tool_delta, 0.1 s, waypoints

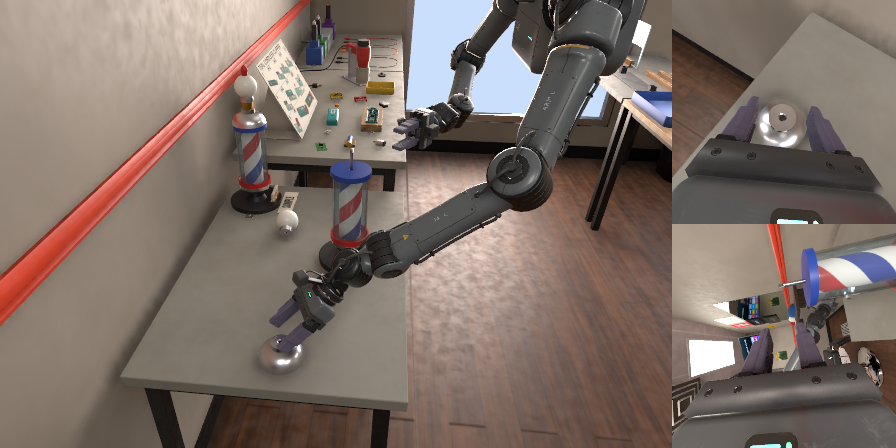R 165 492 1179, -67 0 -74, 0 100 0, 34. L -113 753 751, -72 66 -23, -31 0 95, 68. Base. Camera 822, 0 54 84, 100 0 0

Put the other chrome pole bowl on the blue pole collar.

R501501500 L493501516500500500500 B500500500
